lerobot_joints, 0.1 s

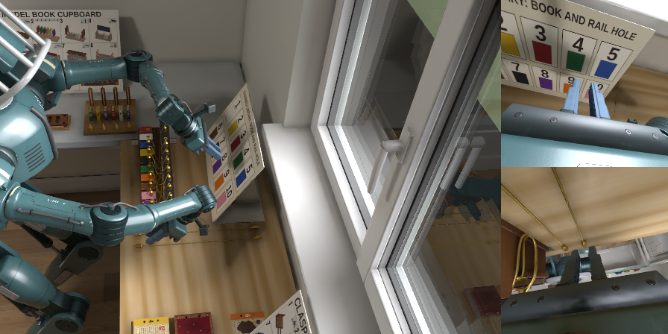R joints 83 10 -108 55 -59 108 -145, 425 -100 43, -70 -12 -71, 18 -98 0, 17. L joints 88 25 -80 94 49 -89 -104, 597 95 211, 64 10 -76, 17 -99 1, 17. Torso joints 295. Base. Camera 614 -1136 1349, 5 72 -69, 100 1 8
{"right_j1.pos": 83.1, "right_j2.pos": 9.7, "right_j3.pos": -107.6, "right_j4.pos": 54.9, "right_j5.pos": -59.2, "right_j6.pos": 108.2, "right_j7.pos": -145.1, "right_grip.pos": 16, "left_j1.pos": 87.6, "left_j2.pos": 25.1, "left_j3.pos": -79.8, "left_j4.pos": 94.2, "left_j5.pos": 49.2, "left_j6.pos": -89.5, "left_j7.pos": -104.3, "left_grip.pos": 16, "t1.pos": 294.9, "forward.pos": 0.0, "left.pos": 0.0, "turn_left.pos": 0.0}

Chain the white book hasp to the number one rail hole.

{"right_j1.pos": 82.2, "right_j2.pos": 11.1, "right_j3.pos": -107.8, "right_j4.pos": 58.2, "right_j5.pos": -59.7, "right_j6.pos": 106.2, "right_j7.pos": -143.7, "right_grip.pos": 16, "left_j1.pos": 87.6, "left_j2.pos": 25.1, "left_j3.pos": -79.8, "left_j4.pos": 94.2, "left_j5.pos": 49.3, "left_j6.pos": -89.5, "left_j7.pos": -104.3, "left_grip.pos": 16, "t1.pos": 294.9, "forward.pos": 0.1, "left.pos": -0.2, "turn_left.pos": 0.0}
